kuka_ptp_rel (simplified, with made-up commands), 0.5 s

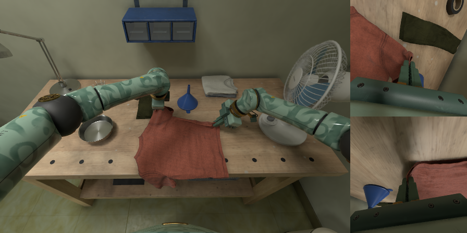R joints 61 38 -79 71 -107 62 96, 539 -189 926, 15 44 -89, -99 1 -17, 3. L joints 72 9 -86 59 74 -84 -8, 609 75 978, 38 8 -92, 92 1 38, 3. Torso joints 457. Base. Head 0 50. Camera 109 0 1490, 64 0 -77, 0 -100 0

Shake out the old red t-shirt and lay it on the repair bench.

R: PTP_REL {A1 0.78, A2 3.37, A3 -3.25, A4 8.70, A5 -6.62, A6 -4.35, A7 10.28}
R: GRIP(5.1)
L: PTP_REL {A1 0.22, A2 6.93, A3 -1.30, A4 17.09, A5 -0.18, A6 -5.73, A7 11.09}
L: GRIP(5.9)
